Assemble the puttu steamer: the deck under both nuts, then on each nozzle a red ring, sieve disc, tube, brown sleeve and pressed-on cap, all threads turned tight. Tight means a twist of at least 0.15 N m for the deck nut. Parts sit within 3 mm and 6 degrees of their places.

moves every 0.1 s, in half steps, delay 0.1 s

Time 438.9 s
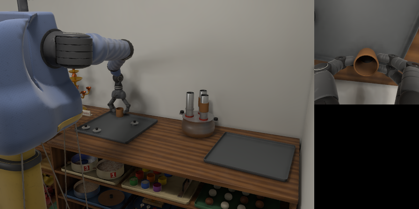C519 R430697781500600500406500534050t500462665i515534661m485534661e452565683

hold
Rt500510494i500491496m500491496
hold
R499496498i500492497m500492497
R499490498
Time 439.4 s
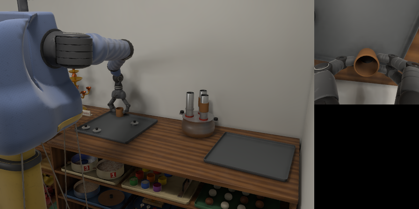C519 R430697781500600500406500534048t500463663i515533660m485533660e452565683

R499482496
R502468493
R512454489
R531438478500504500500
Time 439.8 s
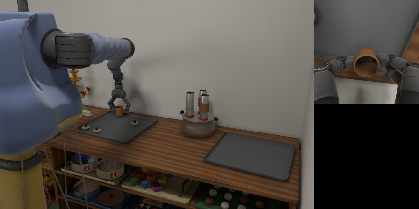C519 R431693781500600500406500534048t500463662i515533660m485533660e456561682

R554426465500510500500
R575422453498514501500
R589424445498516501500e600444461
R597428439498520501500
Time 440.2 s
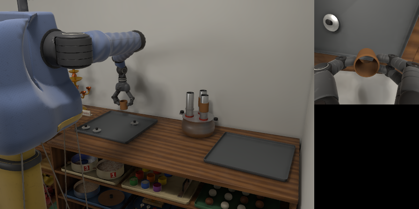C519 R444678773500600501409500541048t500463662i515533660m485533660e478548675

R598432438498522501500
R598438438497524500500
R600438437497524500500e586468442
R600440437498526501500e583464437
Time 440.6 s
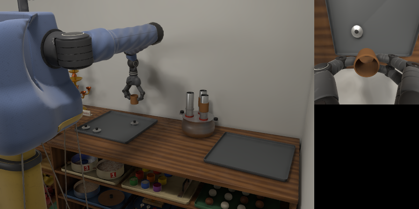C519 R465664761501600501416500555048t500463662i515533660m485533660e501538661

R601440438498528501500
R600442437497528500500
R600438440497528500500e562456435
R598440438498528501500e553442437
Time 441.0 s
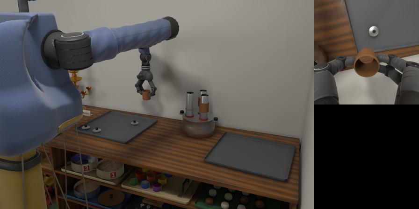C519 R487652748500600501429500571048t500463662i515533660m485533660e518530646

R600438440500528500500e552452435
R600440437499526498500e552472432
R600440437497526500500e546474434
R601440438498526501500e534452438
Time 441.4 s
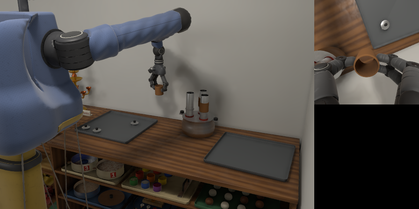C519 R509639735500600501445500583048t500463662i515533660m485533660e530520630

R598440438500526500500e531452438
R598442438499524498500i500494499e533470436
R600448437499522498500e534488438
R597460439499520498500e529492444
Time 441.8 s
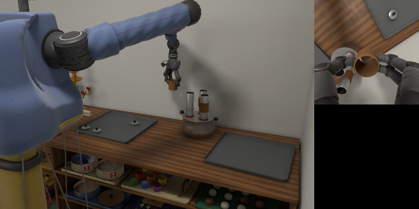C519 R531628722500600501461500592048t500463662i515533660m485533660e538511614

R587470446500518500500e523496453
R568486458498512501500
R550504466497508500500
R529520479
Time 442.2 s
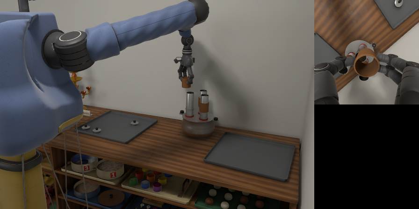C519 R550624710499600500472500596048t500463662i515533660m485533660e543511604

R510528490500502497500
R500518497
R498504497
hold
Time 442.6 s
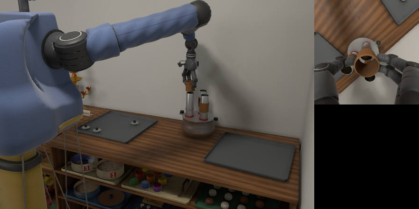C519 R552628709500600500473500596048t500463662i515533660m485533660e544514603

hold
hold
hold
hold
hold
